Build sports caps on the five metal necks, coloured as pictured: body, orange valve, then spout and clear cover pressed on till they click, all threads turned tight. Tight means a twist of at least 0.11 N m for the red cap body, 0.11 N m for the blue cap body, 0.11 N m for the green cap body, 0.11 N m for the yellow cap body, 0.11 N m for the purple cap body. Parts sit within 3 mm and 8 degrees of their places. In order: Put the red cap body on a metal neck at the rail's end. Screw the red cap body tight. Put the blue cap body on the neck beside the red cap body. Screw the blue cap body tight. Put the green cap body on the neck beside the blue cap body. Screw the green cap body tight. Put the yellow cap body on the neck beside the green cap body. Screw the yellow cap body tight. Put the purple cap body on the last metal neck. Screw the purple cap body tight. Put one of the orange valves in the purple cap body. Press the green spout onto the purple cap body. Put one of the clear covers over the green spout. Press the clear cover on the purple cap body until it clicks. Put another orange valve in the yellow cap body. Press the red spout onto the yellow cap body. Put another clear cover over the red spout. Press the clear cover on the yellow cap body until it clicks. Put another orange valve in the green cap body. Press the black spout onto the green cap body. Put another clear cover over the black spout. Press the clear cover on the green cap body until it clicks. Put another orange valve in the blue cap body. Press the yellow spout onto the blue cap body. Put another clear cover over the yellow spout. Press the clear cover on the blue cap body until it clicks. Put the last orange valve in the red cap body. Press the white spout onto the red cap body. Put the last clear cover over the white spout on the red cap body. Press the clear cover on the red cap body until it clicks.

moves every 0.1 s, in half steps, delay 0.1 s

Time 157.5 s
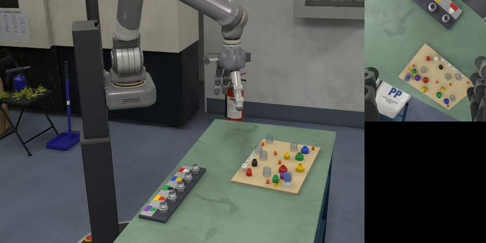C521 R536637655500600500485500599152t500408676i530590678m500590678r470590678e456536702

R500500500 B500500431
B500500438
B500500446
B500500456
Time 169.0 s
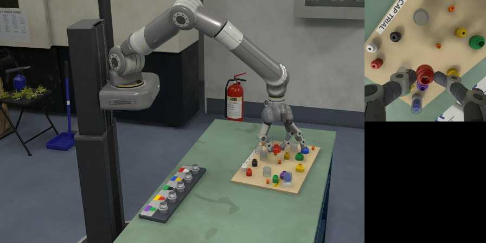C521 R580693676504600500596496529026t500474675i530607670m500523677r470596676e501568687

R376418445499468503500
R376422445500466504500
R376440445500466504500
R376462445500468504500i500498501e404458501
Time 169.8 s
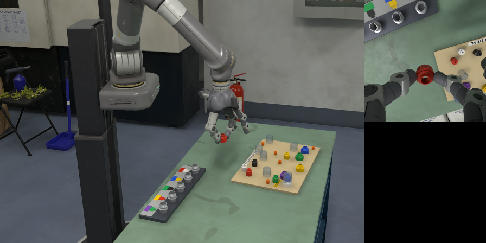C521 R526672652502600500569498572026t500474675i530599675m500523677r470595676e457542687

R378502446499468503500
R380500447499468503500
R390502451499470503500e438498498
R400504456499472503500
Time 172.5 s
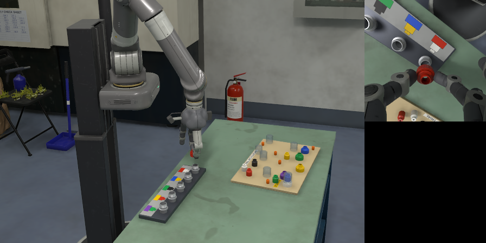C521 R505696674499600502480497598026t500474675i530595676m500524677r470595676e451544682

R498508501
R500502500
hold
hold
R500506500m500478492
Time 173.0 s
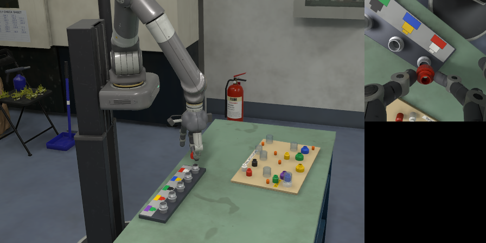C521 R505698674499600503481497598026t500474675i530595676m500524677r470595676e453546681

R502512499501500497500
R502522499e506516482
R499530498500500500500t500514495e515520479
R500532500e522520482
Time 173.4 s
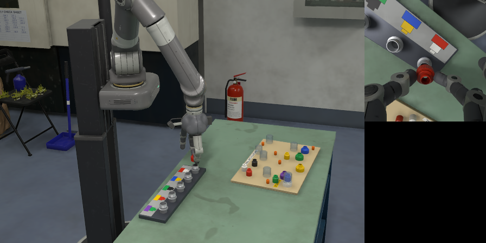C521 R505701674500600503481497598026t500474675i530595676m500524677r470595676e453547679

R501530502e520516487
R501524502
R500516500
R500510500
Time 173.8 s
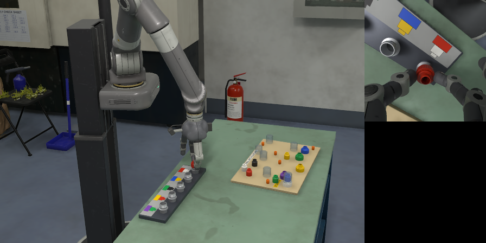C521 R505707674500600503481497598026t500474675i530595676m500523677r470595676e458551675

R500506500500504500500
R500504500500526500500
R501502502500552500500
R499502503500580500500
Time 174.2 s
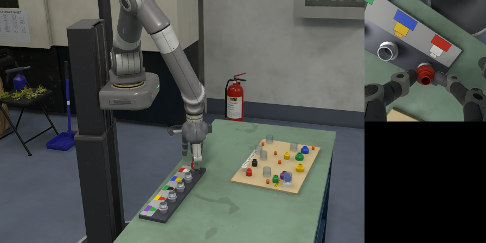C521 R505708674500600503494497600026t500475675i530595676m500523677r470595676e459552675

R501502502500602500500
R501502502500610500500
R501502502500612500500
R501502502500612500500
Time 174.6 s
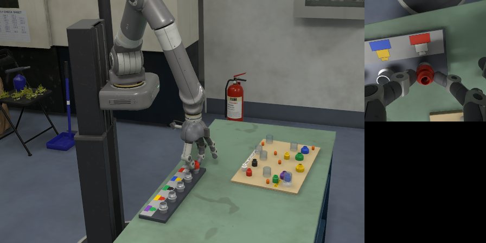C521 R505708673502600502564497577026t500474675i530595676m500523677r470595676e465549681

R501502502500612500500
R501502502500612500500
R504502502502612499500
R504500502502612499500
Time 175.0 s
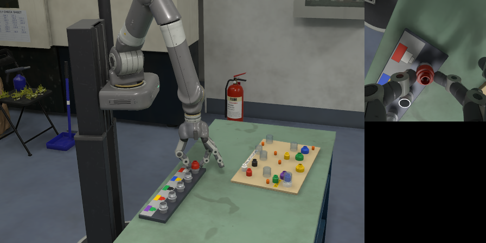C521 R505708673503600500600497502026t500474675i530595676m500523677r470595676e472546688

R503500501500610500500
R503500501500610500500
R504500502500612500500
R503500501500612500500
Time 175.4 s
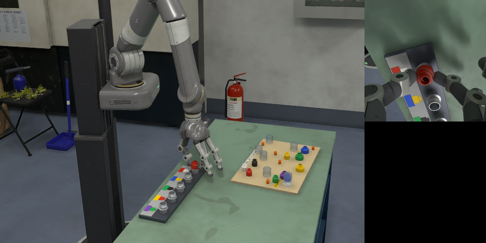C521 R505708673502600499568498427026t500474675i530595676m500523677r470595676e478546694

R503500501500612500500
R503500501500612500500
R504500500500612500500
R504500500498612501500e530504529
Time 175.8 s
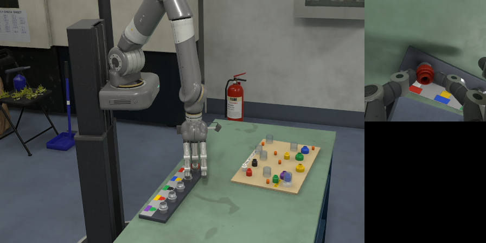C521 R505708674500600498490498400026t500474675i530595676m500523677r470595676e485546701

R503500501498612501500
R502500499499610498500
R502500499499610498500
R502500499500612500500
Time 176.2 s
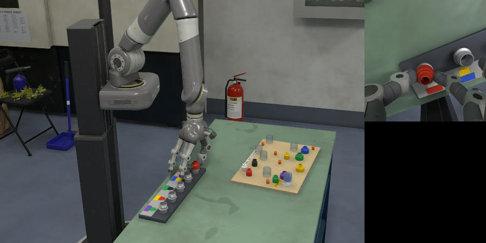C521 R505708674498600499419498441026t500474675i530595676m500523677r470595676e491547707

R502500499500608500500
R502500499500590500500
R502500499500570500500t500511496m500484494
R502500499500550500500t500504499m500494498
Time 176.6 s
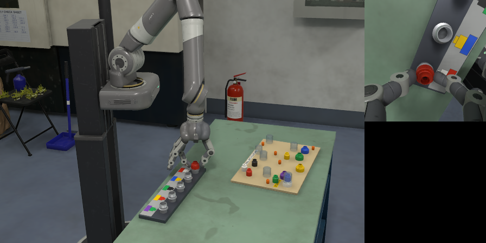C521 R505708674498600501401498511026t500474675i530595676m500523677r470595676e498549713

R502500499500534500500t500499500m500501500
R499500498500518500500t500498500m500502500
R500500500t500496500m500502500
Rt500495500m500503500
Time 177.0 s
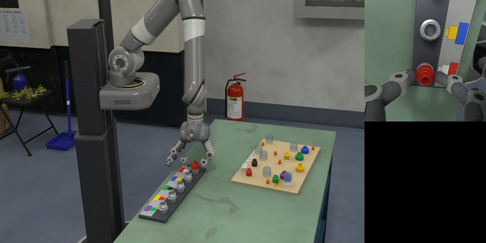C521 R505708674498600501406498533030t500472675i530595676m500526678r470595676e500550716

Rt500494500i500514492m500505500r500514492
Rt500496500i500517491r500519489
Ri500517490r500520488
Ri500515490r500517488
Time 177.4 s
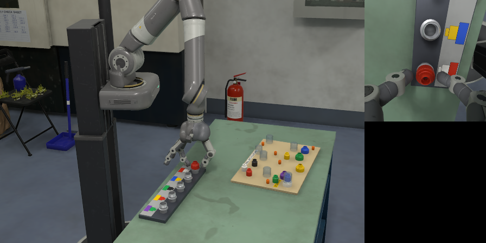C521 R505708674498600501405498533040t500467675i530608669m500530678r470609668e500551716

R501500502i500513490r500511491
Ri500510492m500501500r500507494
Rr500504497
hold
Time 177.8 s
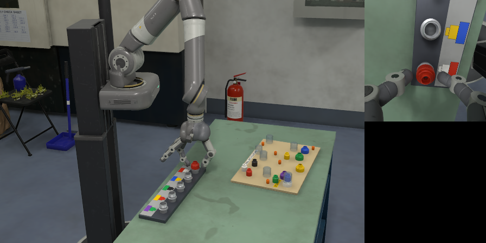C521 R505708674498600501405498532042t500466675i530622659m500531678r470623658e500551716

Ri500502499
R500500500500486500500
R500500500500460500500
R500502500499432503500
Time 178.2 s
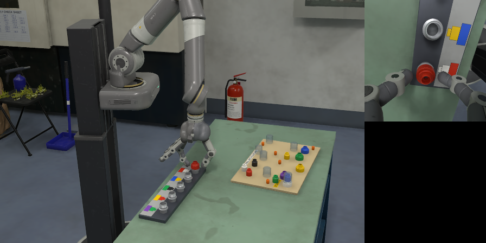C521 R505708674498600501403498524042t500466675i530624657m500532678r470625657e500550716

R499502498499408503500i500502498
R500502500498396504500i500502498
R500502500498392504500
R501502502498390504500
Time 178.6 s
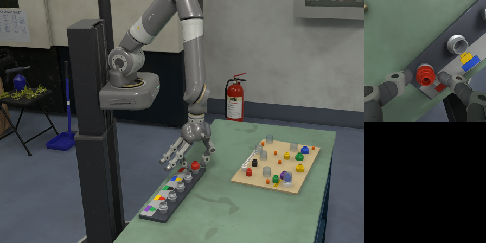C521 R505709674496600498411495455042t500466675i530623659m500532678r470624657e497549712

R501502502498390504500i500503497
R498502501497392502500
R498500501498392501500
R500500500500390500500
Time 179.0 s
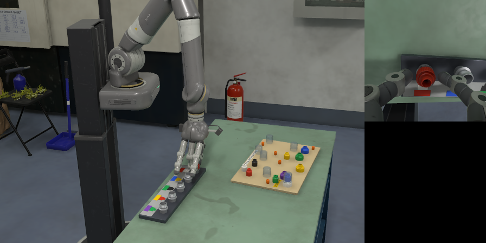C521 R505709674498600492475492404042t500466675i530623659m500532678r470624657e492547708

R497500499502392499500
R497500499502392499500
R499498498500392500500
R500500500500392500500
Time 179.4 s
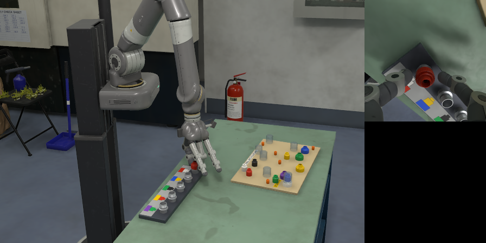C521 R505709674504600494556492417042t500466675i530623659m500532678r470624657e484546699

R500500500500392500500
R499500498502390499500
R499500498502390499500
R499500498500392500500e442516444
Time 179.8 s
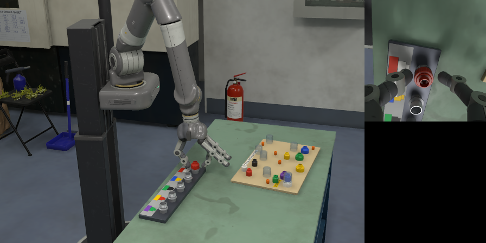C521 R505709674508600499599492487042t500466675i530623659m500532678r470624657e474546690

R500500500500392500500
R501500497500392500500
R499502498500394500500
R502502499500396500500
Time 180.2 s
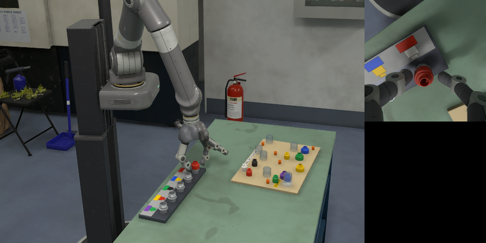C521 R505709674506600505576492565042t500466675i530623659m500532678r470624657e462550678

R500500500500396500500
R500500500500402500500t500504500i500502498m500496500
R500500500500420500500
R501500502500440500500m500496500
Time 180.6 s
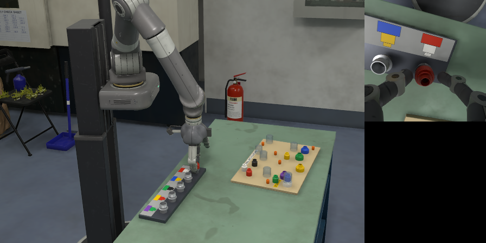C521 R505709674501600508510492599039t500468675i530622659m500530678r470624657e454555671

R501500502500456500500t500504500m500496500
R500500500500470500500t500504500m500496500
Rm500496500
Rt500499500m500496500
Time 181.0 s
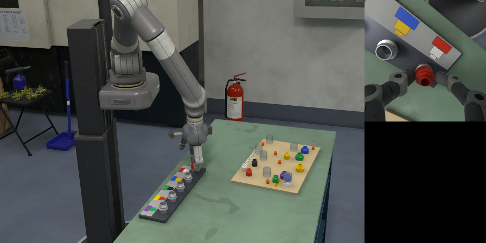C521 R505709674499600508480492598031t500472676i530622660m500525678r470624657e453557668

Rm500496500
Rt500506498i500502498m500492497r500499501
R502500499500510500500t500515496i500499501m500481493r500496504
R502500499500532500500t500522493i500495504m500471487r500492507
R500500500500558500500t500520493i500492506m500471487r500491507
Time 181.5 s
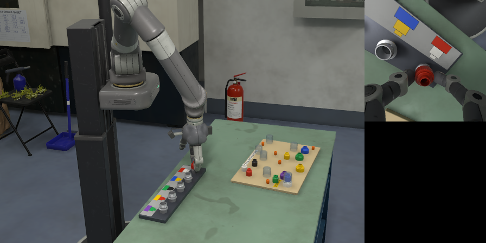C521 R505709674499600508484492598027t500473675i530621661m500523677r470623658e453557669

R501500502500582500500t500520493i500492506m500469487r500492506
R501500502500596500500i500492506r500492506e515482521
R501500502500602500500i500492505m500470487r500492505
R499500503502602499500r500492505
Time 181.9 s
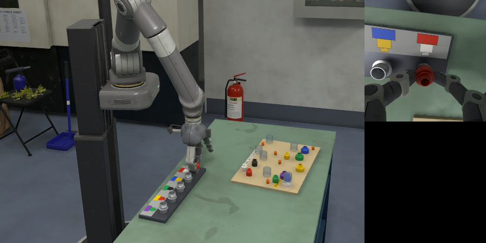C521 R505710674503600507540492591025t500474675i530612667m500522677r470613666e456554672

R499500503502604499500
R499500503500606500500i500495503r500493504
R502500503500608500500i500494503r500493504
R502500503500608500500
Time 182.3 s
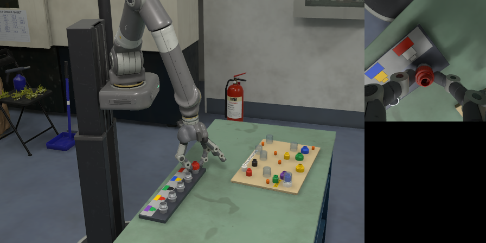C521 R505710674508600503593492535025t500474675i530605671m500522677r470605672e465549681

R502500503500606500500
R502500503500606500500i500496502r500498501
R502500503500606500500
R502500503500606500500
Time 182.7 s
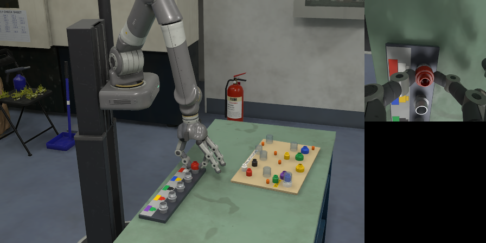C521 R505710673507600496589492455025t500474675i530599674m500522677r470599675e476546691

R502500503500608500500i500497501r500498500
R504500502500608500500
R504502502500606500500r500498501
R504502502500602500500r500498501
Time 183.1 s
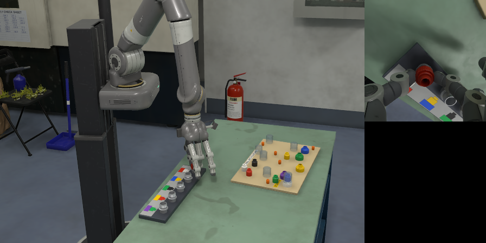C521 R505710673502600493527493404025t500474675i530595676m500522677r470597675e485546700

R504502502500586500500
R504502502498568501500
R504502502498554501500
R504502502500544500500
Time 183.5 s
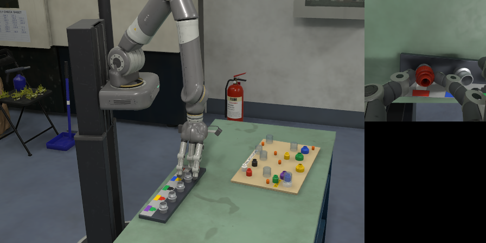C521 R505710674497600493463492408025t500474675i530595676m500522677r470595676e492547707

R503502501500534500500
R503502501500528500500
R503502501500520500500
R503502501500512500500
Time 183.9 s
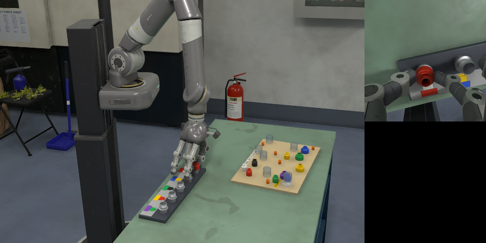C521 R505710674495600494438492422025t500475675i530595676m500523678r470595676e495548710

R503502501500506500500
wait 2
Rt500514495m500478491
R503500501t500504499m500493498
Rt500499500m500501500
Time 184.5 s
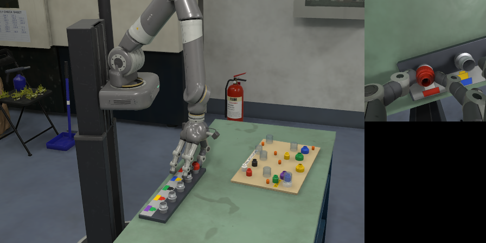C521 R505710674495600494434492425026t500474675i530595676m500523678r470595676e495548710

Rt500497500m500501500
Rt500496500m500502500
Rt500495500i500502499m500504500r500502499
Rt500494500i500515492m500507500r500515492
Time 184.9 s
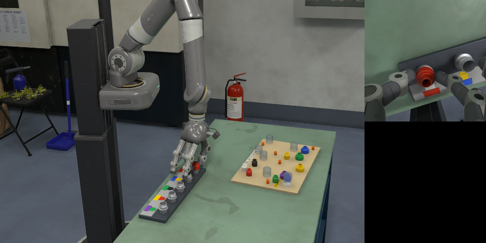C521 R505710674495600494434492425032t500471676i530595676m500527678r470595676e495548710

Ri500520489r500517491
R500500500i500520488m500503500r500516490
R500494500i500516489r500515489
R500482500i500510492r500513490
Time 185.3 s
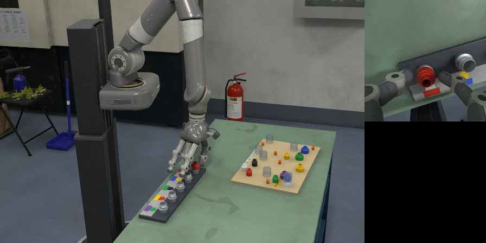C521 R505710674495600494434492425043t500466676i530616665m500532678r470612667e495549710

R507466503501494502500i500506494r500510492
R519450507503484501500i500504496
R542452514503462501500i500505496
R569468523504436502500i500503497
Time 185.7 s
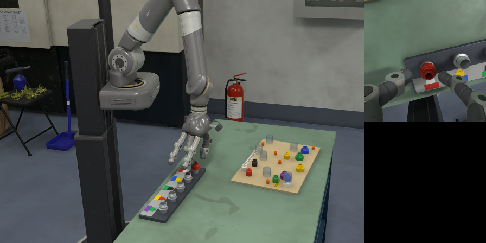C521 R508701675495600495441493420043t500466676i530620661m500532678r470624658e492544716

R592484530505414504500i500504496e506502506
R606496535508402505500
R612500537508396505500
R615500537508394502500
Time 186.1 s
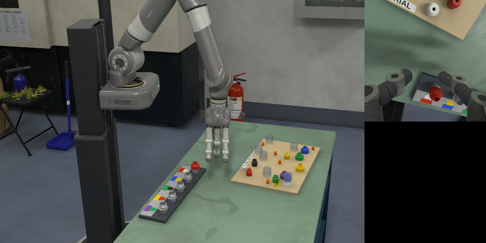C521 R529698682495600496505496400043t500466676i530624657m500532678r470624657e493544718

R614500540507396500500
R613500538506396499500
R612500537506396499500
R612500537506394499500
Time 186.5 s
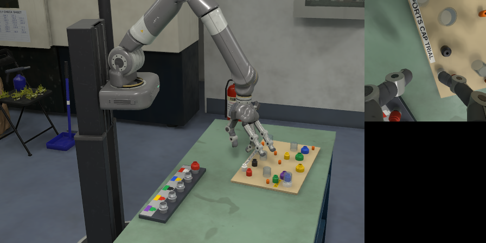C521 R554698690497600498576501435043t500466676i530625656m500532678r470624657e499550715

R613500538506394499500
R613500538505396497500
R613500538505396497500
R609500536505398497500
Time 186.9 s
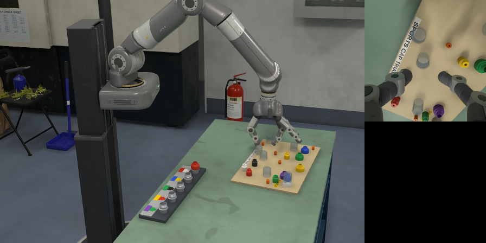C521 R579698699498600500599502510043t500466676i530625656m500532678r470624657e508560710

R605500534504402495500
R601500534501406494500e540572485
R596500534501408494500
R592502530502412496500
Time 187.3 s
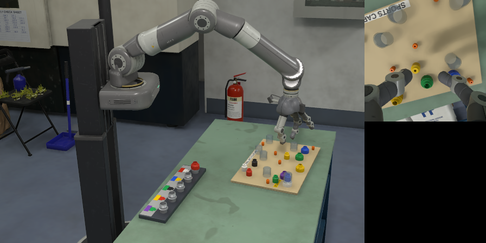C521 R602698707499600502566499575043t500466676i530625656m500532678r470624657e517575706

R586502529502420496500
R563506522501442494500
R539508514501464494500
R518506506501484497500
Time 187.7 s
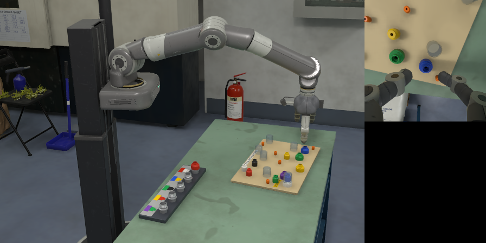C521 R618699712500600503520497598043t500466676i530625656m500532678r470624657e526592709

R507504500
R502502499
hold
hold
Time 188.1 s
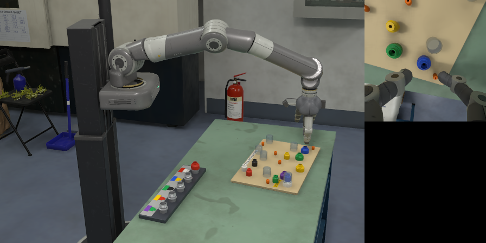C521 R620700713500600504516496599043t500466676i530625656m500532678r470624657e527595710

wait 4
R501498497
hold
hold
hold
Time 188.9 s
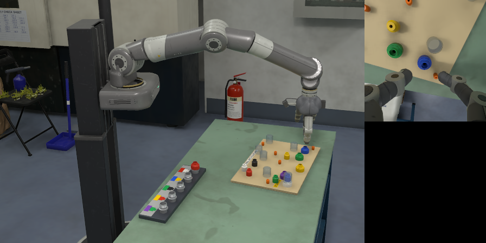C521 R620700712500600504516496599043t500466676i530625656m500532678r470624657e527595710

R498510501
R499522503
R501538502
R500548500
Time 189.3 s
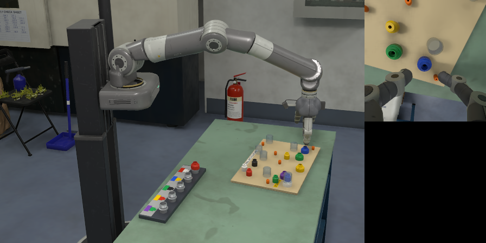C521 R620702712500600504516496599043t500466676i530625656m500532678r470624657e528596710

R500548500
R500538500t500504500m500495500
R500524500
R500514500t500504500m500495500
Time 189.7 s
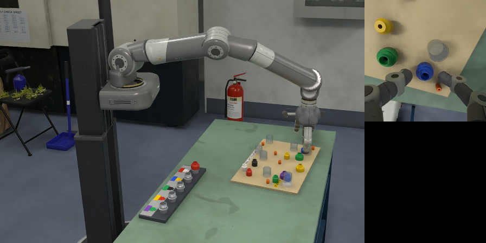C521 R620712712500600504516496599042t500466676i530625656m500532678r470624657e529603710

R500508500t500504500m500495500
R500504500t500504500m500495500
Rt500504501m500495500
Rt500504501m500494500
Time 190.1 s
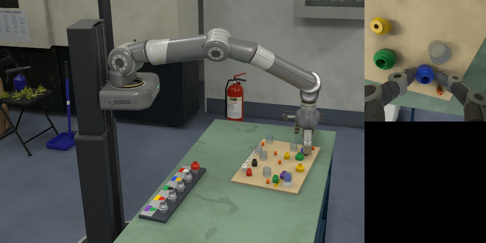C521 R620714712500600503516497599031t500471675i530625656m500525678r470624657e530604710

Rt500503499i500498502m500493498r500499501
Rt500508497i500494505m500486495r500493506
Rt500512495i500493506m500481492
R500504500i500492506r500492506
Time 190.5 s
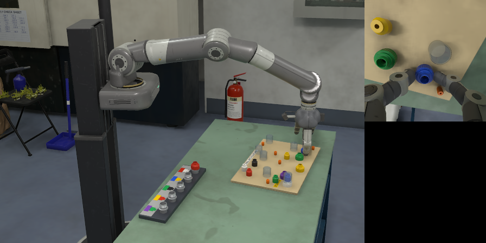C521 R620714712500600503516497599028t500472676i530623658m500523678r470623659e530604710

Rt500513496i500492506m500481493r500492506
Ri500492506r500492506
Ri500492505r500492505
Ri500492505r500492505
